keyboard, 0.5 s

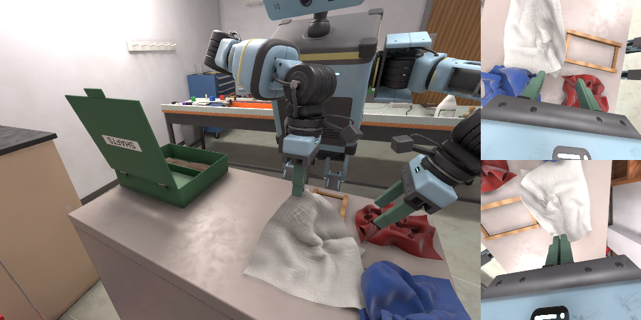R 108 263 386, -6 99 -11, -48 -12 -87, 2. L 277 306 359, -44 86 25, 49 0 87, 60. Base. Camera 420, -2 44 90, 100 5 0

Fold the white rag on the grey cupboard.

R> a12 r69 w17 k4 j2 L> a4 r2 w9 i6 j11
